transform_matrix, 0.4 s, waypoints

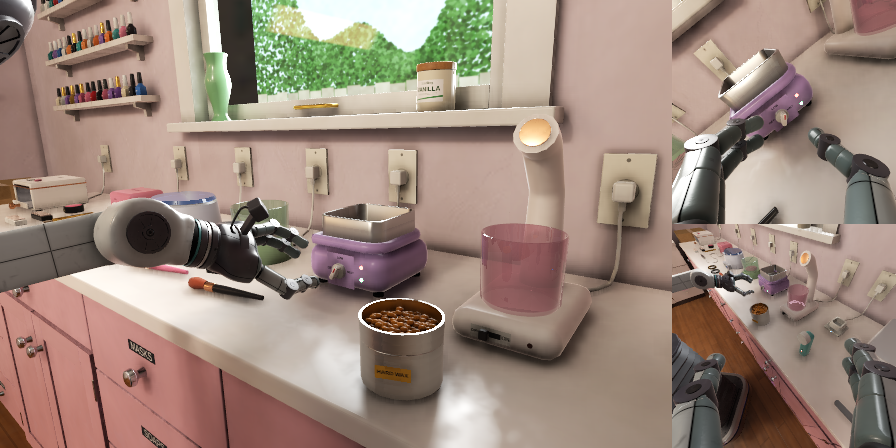R 568 -6 300, -9 82 -56, 99 13 4, 126, tips 0 -75 146, 12 74 147, -12 74 147. L 312 550 71, 77 52 -37, 28 -79 -54, 48, tips 0 35 146, 12 -30 147, -12 -30 147. Camera 313 -70 272, 8 97 -23, 100 -9 -3
right matrix: -0.108 0.990 -0.089 0.568 0.554 0.134 0.822 -0.006 0.826 0.040 -0.563 0.300; gripper: 0.126; thumb: 0.000 -0.075 0.146; index: 0.012 0.074 0.147; middle: -0.012 0.074 0.147
left matrix: 0.574 0.275 0.771 0.312 -0.319 -0.793 0.520 0.550 0.754 -0.544 -0.367 0.071; gripper: 0.048; thumb: 0.000 0.035 0.146; index: 0.012 -0.030 0.147; middle: -0.012 -0.030 0.147

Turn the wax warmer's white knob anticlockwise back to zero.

right matrix: -0.109 0.990 -0.088 0.568 0.552 0.134 0.823 -0.005 0.827 0.041 -0.561 0.300
left matrix: 0.569 0.288 0.770 0.322 -0.339 -0.771 0.539 0.556 0.749 -0.568 -0.341 0.057; gripper: 0.046; thumb: 0.000 0.033 0.146
